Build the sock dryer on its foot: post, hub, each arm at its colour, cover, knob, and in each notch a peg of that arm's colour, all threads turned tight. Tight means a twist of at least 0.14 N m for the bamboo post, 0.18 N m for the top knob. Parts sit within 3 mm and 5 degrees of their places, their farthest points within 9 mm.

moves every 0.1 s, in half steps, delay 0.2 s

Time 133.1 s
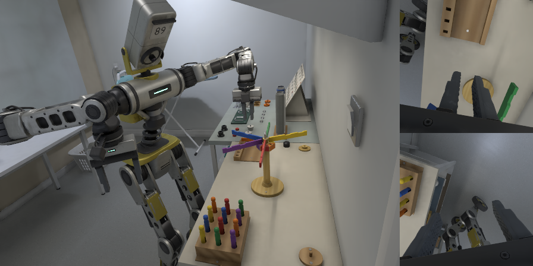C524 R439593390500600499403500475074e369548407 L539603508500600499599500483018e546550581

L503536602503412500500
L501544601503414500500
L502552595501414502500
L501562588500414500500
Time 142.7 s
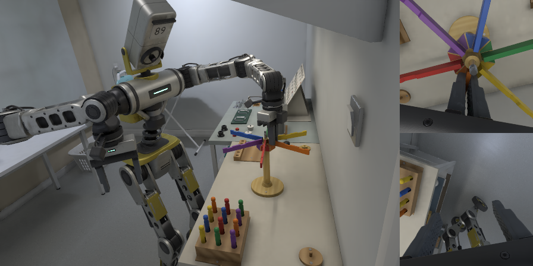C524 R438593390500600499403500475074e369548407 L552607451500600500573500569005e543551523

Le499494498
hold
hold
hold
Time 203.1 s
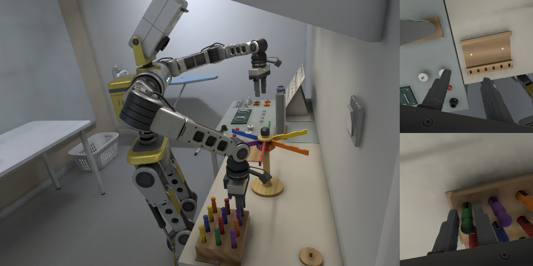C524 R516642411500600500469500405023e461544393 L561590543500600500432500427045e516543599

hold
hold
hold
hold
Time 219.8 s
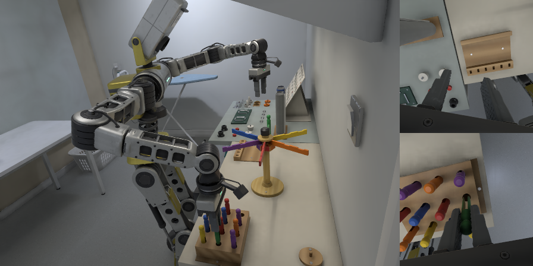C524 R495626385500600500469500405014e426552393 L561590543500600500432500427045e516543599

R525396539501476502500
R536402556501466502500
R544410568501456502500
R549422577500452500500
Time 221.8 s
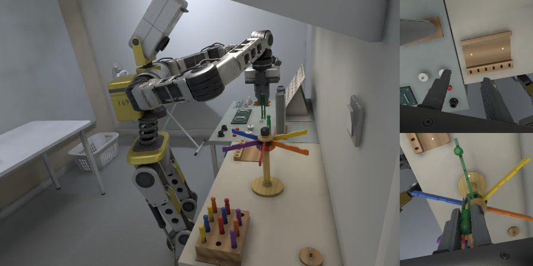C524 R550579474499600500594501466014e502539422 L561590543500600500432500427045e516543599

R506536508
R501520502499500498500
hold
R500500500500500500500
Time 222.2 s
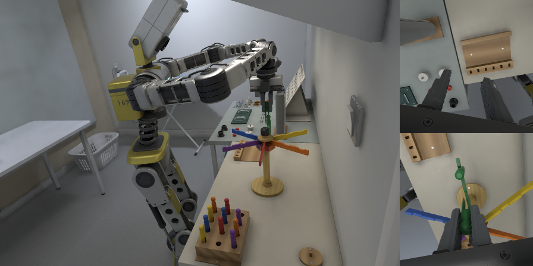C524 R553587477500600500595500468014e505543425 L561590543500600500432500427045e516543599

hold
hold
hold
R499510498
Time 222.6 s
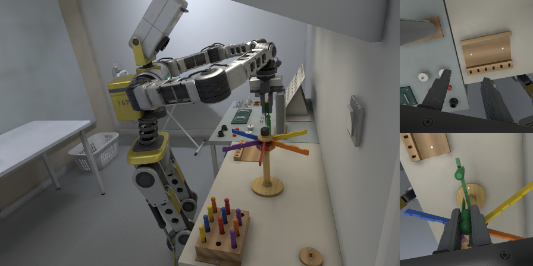C524 R553587477500600500595500468014e505543425 L561590543500600500432500427045e516544599

R500522497
R500532497
R500538500500498500500
R498546501
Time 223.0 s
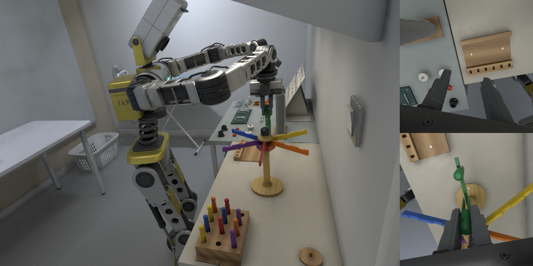C524 R553591477500600500595500468014e505545424 L561590543500600500432500427045e516544599

R500556500
R499556498
R499546498
R499538498
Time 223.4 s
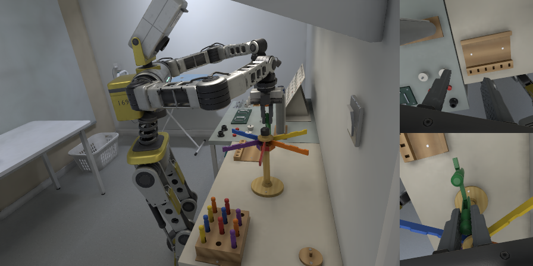C524 R553600477500600500595500468014e505549424 L561590543500600500432500427045e516543599

R499530498
R499520498
R499512498
hold
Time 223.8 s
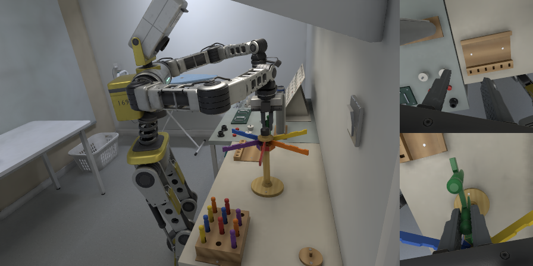C524 R553605477501600500595499468014e505551423 L561590543501600500432500427045e516543599

hold
R499506498
R499498498500500503511
hold
R500496500500500500500
R500498500
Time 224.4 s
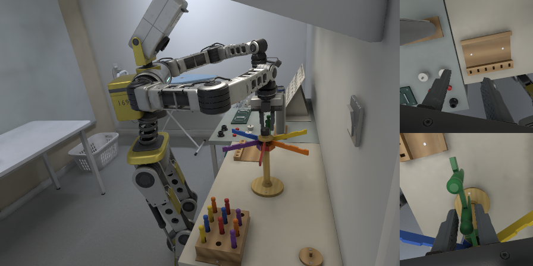C524 R553605477499600500595501468025e505551423 L561590543500600500432500427045e516544599

hold
hold
R500486500
R500468500
R500444500
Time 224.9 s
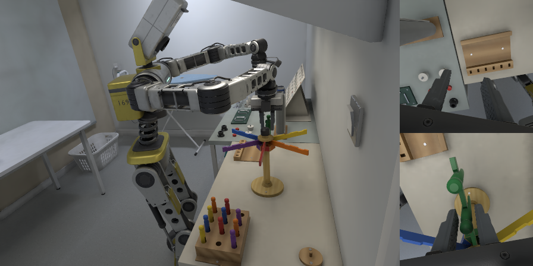C524 R553604477500600500595500468025e505550423 L561590543500600500432500427045e516543599

R497430497
R485434482500504500500
R471452462500510500500
R450478435500520500500
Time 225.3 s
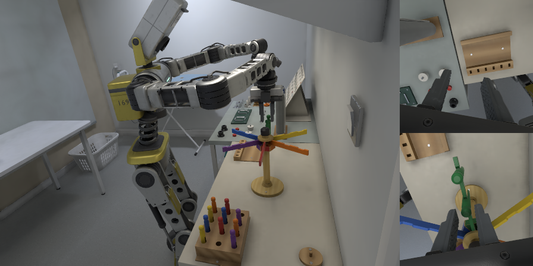C524 R552592476500600500595500468025e503545422 L561590543500600500432500427045e516543599

R435500414500534500500e430502423
R427516404500546500500e412506417
R426526403500552500500
R424534404501556502500
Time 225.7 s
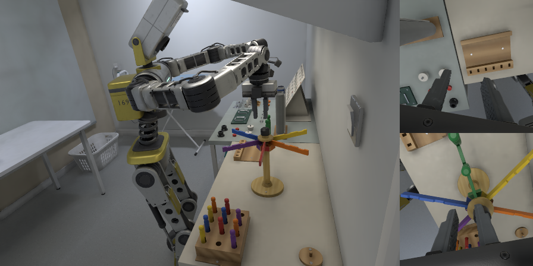C524 R541588461501600500587500450025e489545407 L561590543500600500432500427045e516543599

R424540404500556503500
R427544404498556501500
R429544406500556500500
R429546406500556500500
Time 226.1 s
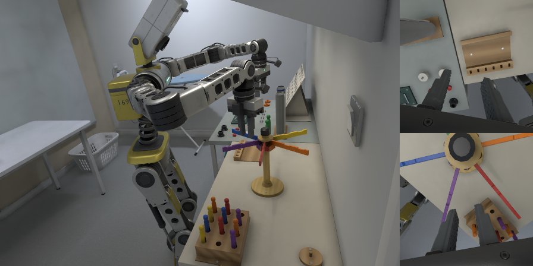C524 R524596440500600500559500419025e465550394 L561590543500600500432500427045e516543599

R427548407498556501500
R429550406498556501500
R430552407500556500500e395506505
R428554409500556500500e402508512 Le500500500
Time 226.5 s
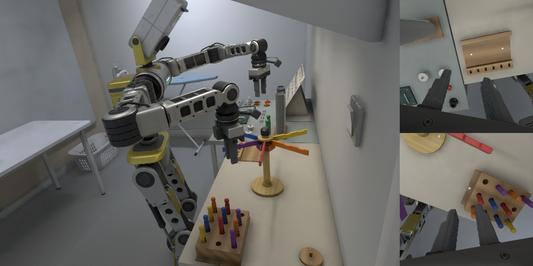C524 R509606420500600500520500402025e439552391 L561590543500600500432500427045e516543599

R431554409498552501500
R435552414500542500500
R439552421500530500500
R454542439498518501500
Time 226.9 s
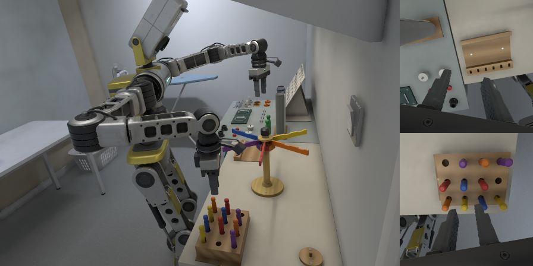C524 R494618400500600500480500402025e421553394 L561590543501600500432500427045e516543599

R468532459
R485524479
R495520494e499506498
hold
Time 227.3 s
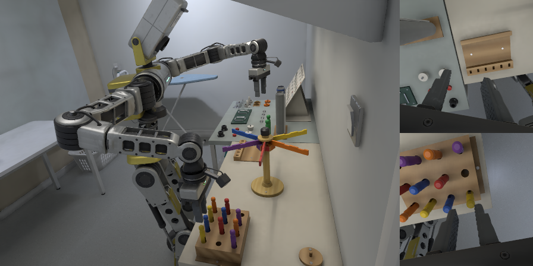C524 R484627388500600500469500405025e416552396 L561590543500600500432500427045e516543599

R501502502
hold
hold
R501514502
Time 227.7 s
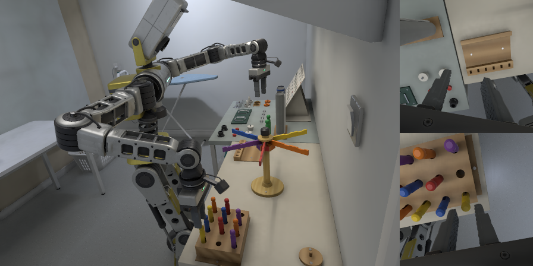C524 R484628388500600500469500405025e416553396 L561590543500600500432500427045e516543599

R501530502
R500546500
R500552500
R500546500
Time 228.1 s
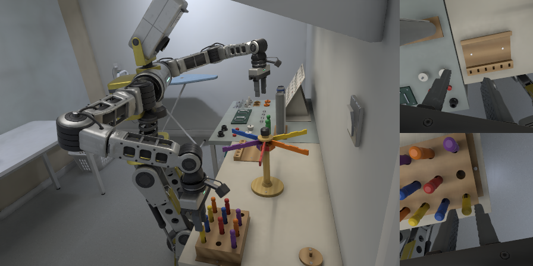C524 R484634388499600500469500405025e418552395 L561590543500600500432500427045e516543599

R500536500
R500520500
hold
hold
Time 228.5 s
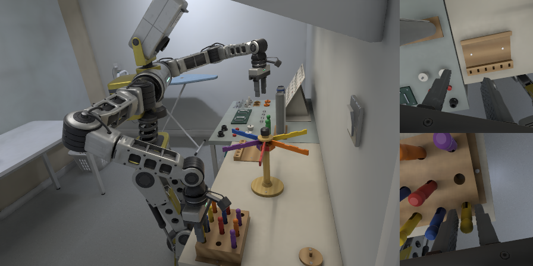C524 R484642388499600500469500405025e422552394 L561590543500600500432500427045e516543599

R500498500502500499475
hold
hold
hold
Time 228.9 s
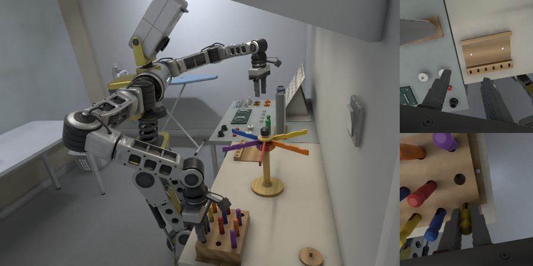C524 R484642388500600500469500405014e421552394 L561590543500600500432500427045e516543599

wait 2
R500486500
R500468500e483502504
R500444500e474504509
R500424500e471502509
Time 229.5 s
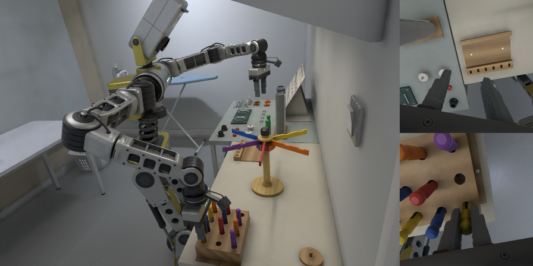C524 R484639388500600500469500405014e420552394 L561590543500600500432500427045e516544599

R503406503500494500500e475500508
R508396506498486501500e483500504
R521390516498464501500e505500496
R536390527500440500500e527500488
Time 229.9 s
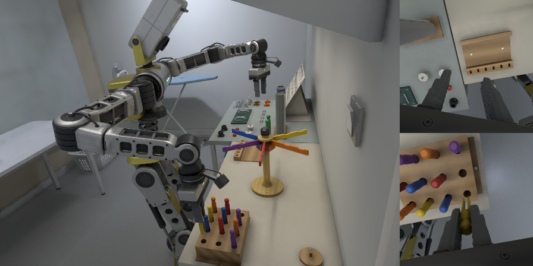C524 R485619389500600500474500403014e414553397 L561590543500600500432500427045e516543599

R548404538501422502500e547500481
R556420545501412502500e563500478
R562434549500408500500e574500479
R568444553500408500500
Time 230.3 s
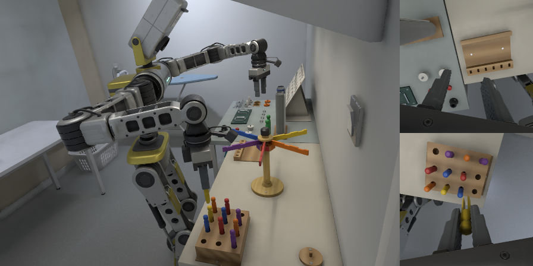C524 R494598396500600500527500404014e423553393 L561590543500600500432500427045e516543599

R572452557500408500500
R576460559500408500500
R577468561500408500500
R577474561500408500500
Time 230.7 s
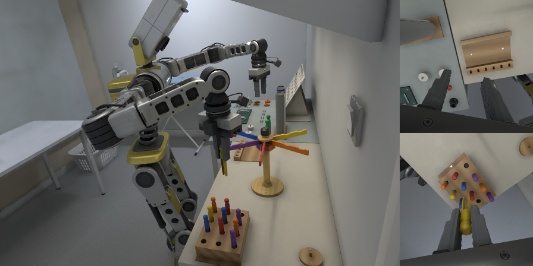C524 R510587408500600500583500444014e442551391 L561590543500600500432500427045e516543599

R578480562500408500500
R580484564500408500500
R580488564500408500500e594482531
R580490564500410500500e586484534
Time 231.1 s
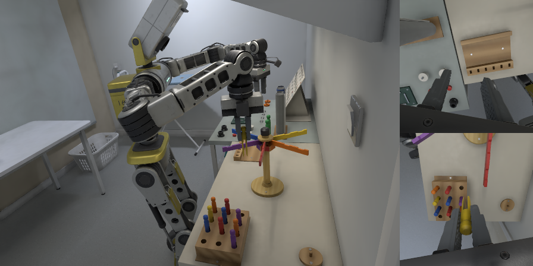C524 R527582422500600500600500510014e464550394 L561590543501600500432500427045e516543599

R580492564502410499500e589488543
R580498564502408499500
R580500564499408498500
R580502564499408498500
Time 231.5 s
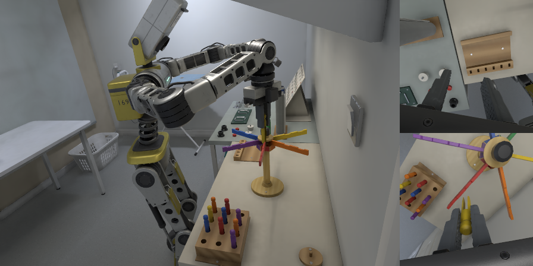C524 R544581436500600500571500570014e484547403 L561590543501600500432500427045e516543599

R582506567500408500500
R585508567502410499500
R586512568500424497500
R585514567499444498500
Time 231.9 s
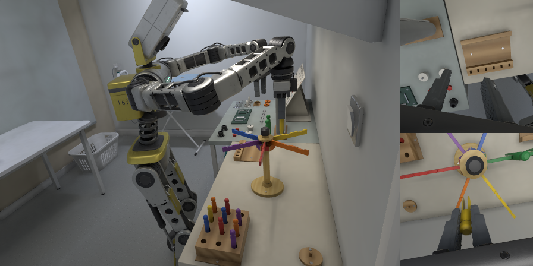C524 R562582450499600500510500599014e500546418 L561590543500600500432500427045e516543599

R569516554499466498500
R551516538499484498500
R528516518
R511514507
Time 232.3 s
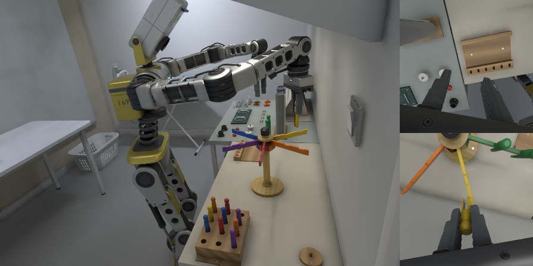C524 R577585462500600500481500598014e511545437 L561590543500600500432500427045e516543599

R503510500502500499500
hold
hold
hold
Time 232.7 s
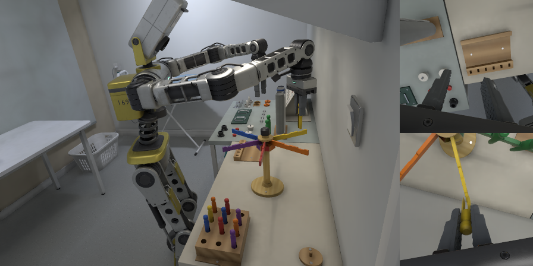C524 R579587463500600500481500598014e512546438 L561590543500600500432500427045e516543599

R500510500
R501522502500498500500
R501532502
R500538500
R500546500
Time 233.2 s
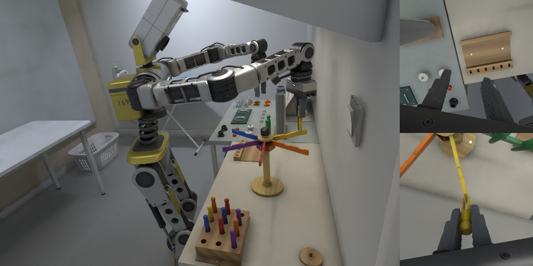C524 R579591464500600500480500598014e512548438 L561590543500600500432500427045e516543599

R500556500
R499556498500500503500
R497548500
R497540500
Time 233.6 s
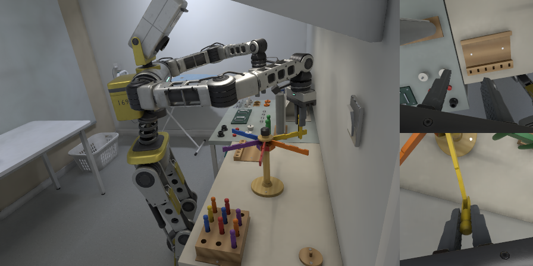C524 R579600464501600500480500598014e512552437 L561590543500600500432500427045e516543599

R497532500
R497522500
hold
hold
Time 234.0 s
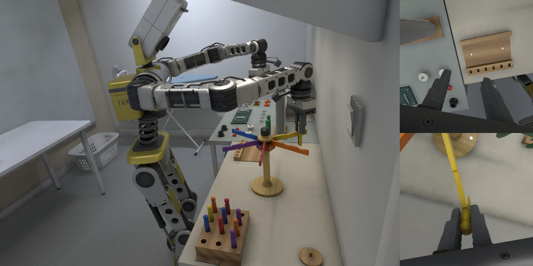C524 R579605464501600500480500598014e512554437 L561590543500600500432500427045e516543599

R497504500
R497500500500500503511
R499498498
hold
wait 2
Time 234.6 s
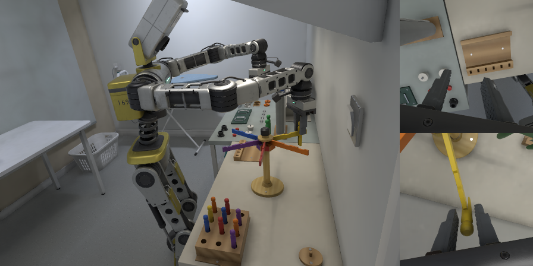C524 R579605463500600500480500598025e512554437 L561590543500600500432500427045e516543599

hold
R500486500
R500470500
R500452500
R497446500
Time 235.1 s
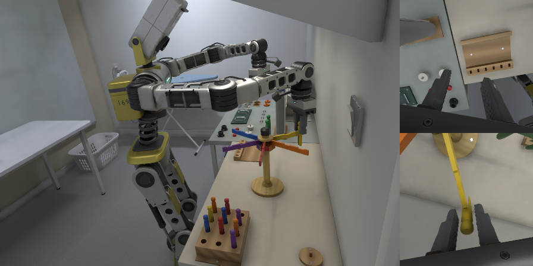C524 R579603464500600500480500598025e512553437 L561590543500600500432500427045e516543599

R492458496
R483476489
R458486472500502500500
R433486457500504500500
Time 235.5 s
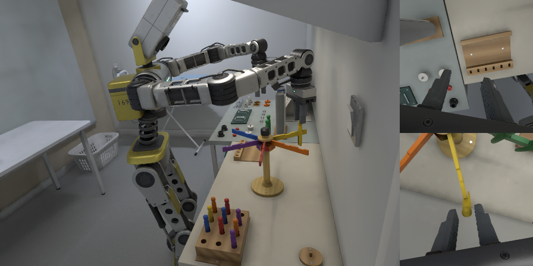C524 R578593463500600500480500598025e511549435 L561590543500600500432500427045e516543599

R411488444500510500500
R399492436500514500500
R392498431501516502500
R391500432501518502500
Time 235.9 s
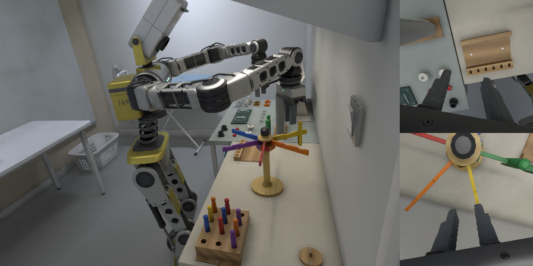C524 R562590453501600500485501599025e498550415 L561590543500600500432500427045e516543599

R391504432500520503500
R391508432500520503500
R392516431501520502500
R392520431501520502500
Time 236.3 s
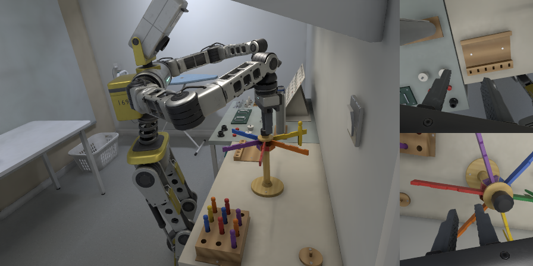C524 R539591438501600500499501600025e476552399 L561590543500600500432500427045e516543599

R394528433501520502500
R395534434500518503500
R400546438498518501500
R406558441500518500500e376494502
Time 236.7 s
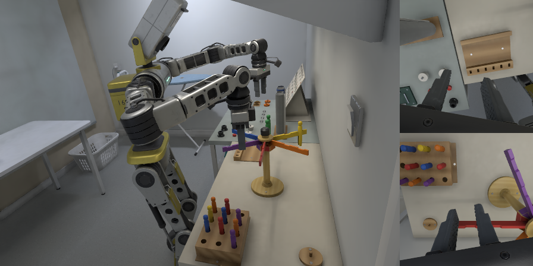C524 R516596424501600500514500599025e448552391 L561590543500600500432500427045e516543599

R417574447500518500500e394498511
R430588454500516500500
R450594469500512500500
R469592482
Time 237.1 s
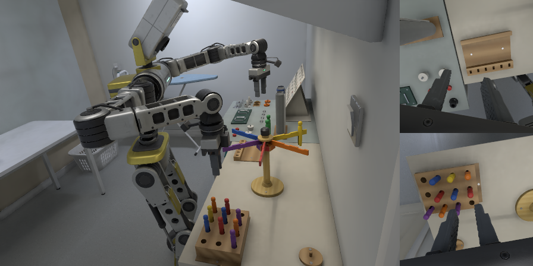C524 R497610412501600500527500596025e425550393 L561590543500600500432500427045e516543599

R488570492498504501500
R497544497
R500520500500500500500
hold
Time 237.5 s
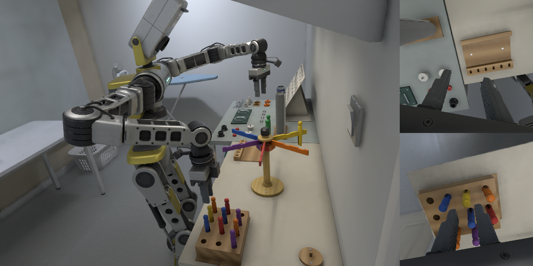C524 R491627408500600500531500595025e424549393 L561590543500600500432500427045e516543599

hold
hold
R502512499
R500528500
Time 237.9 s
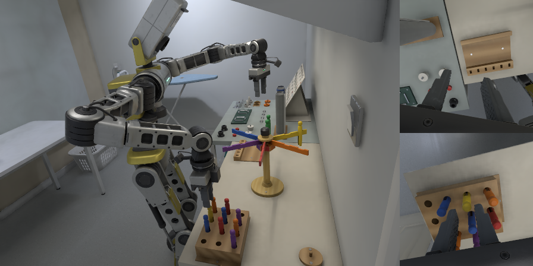C524 R491629408500600500531500595025e424549393 L561590543500600500432500427045e516543599

R500544500
R500552500
R500546500
R500534500
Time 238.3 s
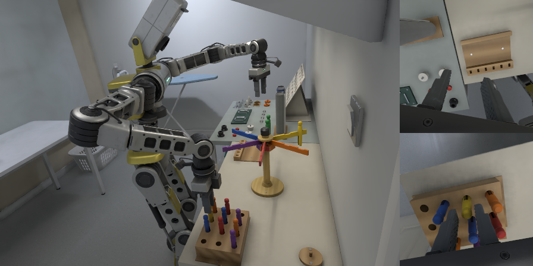C524 R491637408500600500531500595025e428550392 L561590543500600500432500427045e516543599

R500518500
R500506500
hold
R500500500500500500475
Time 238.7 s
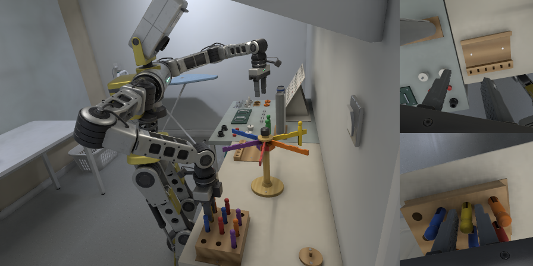C524 R491642408500600500531500595025e431550392 L561590543500600500432500427045e516543599

hold
hold
hold
hold
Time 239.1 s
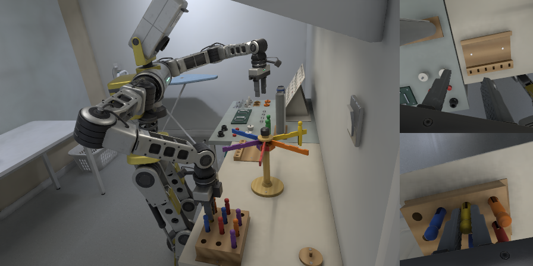C524 R491642408500600500531500595014e431550392 L561590543500600500432500427045e516543599

hold
R500486500
R500468500
R500442500e468500506
R501422502
R505404503
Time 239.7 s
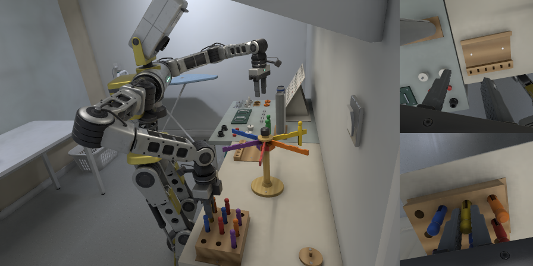C524 R491637408500600500531500595014e427550392 L561590543500600500432500427045e516543599

R511396509501496502500
R527390519501492502500
R543390529500488500500
R559398542500484500500
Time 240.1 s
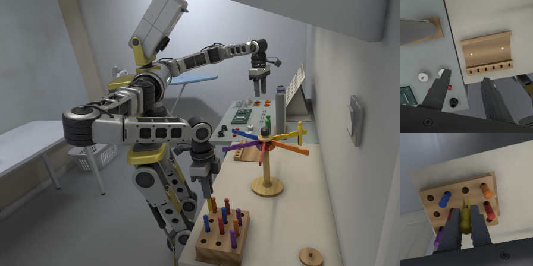C524 R493616409500600500529500596014e424549393 L561590543500600500432500427045e516543599

R572410552500480500500
R585422557501480502500
R593432563501480502500
R596442568500480500500e635492517 Le500502500
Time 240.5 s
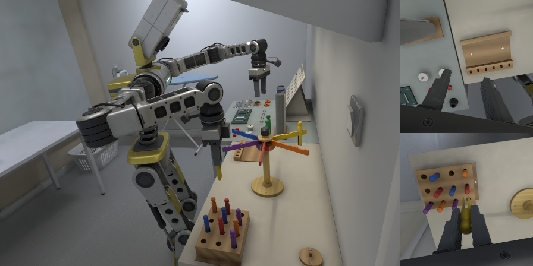C524 R506595419500600500517500599014e444551391 L561590543500600500432500427045e516543599

R598450569499480498500
R600460570499482498500
R602470571500482500500
R603476573500480500500e608478563
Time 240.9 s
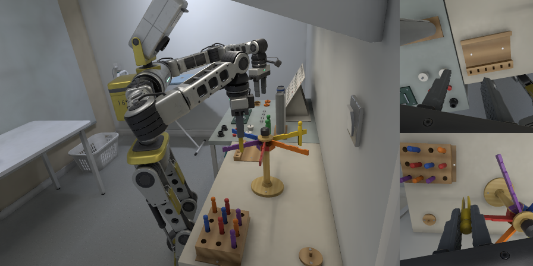C524 R527582433500600500502500600014e473549397 L561590543500600500432500427045e516544599

R603484573500480497500e595468569
R603494573500482497500e590474579
R602508571500484497500e581484584
R590526560500488497500e569498578
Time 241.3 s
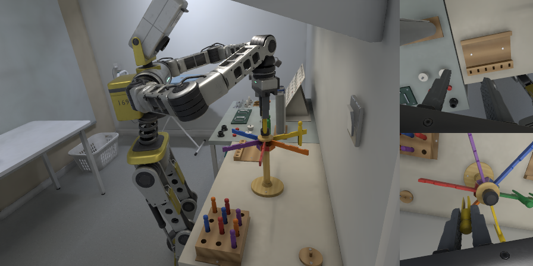C524 R549578449499600500488500599014e495544412 L561590543501600500432500427045e516544599

R570538546500494497500
R540542526
R515536508
R504520499
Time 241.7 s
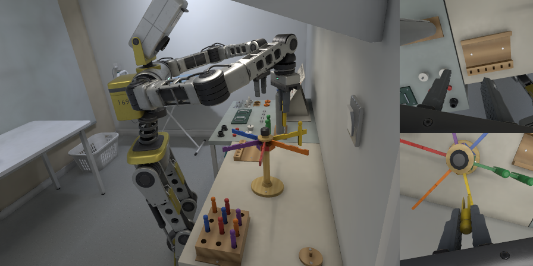C524 R566583461499600500481500598014e506545426 L561590543500600500432500427045e516544599

R500508497500500500500
hold
hold
hold
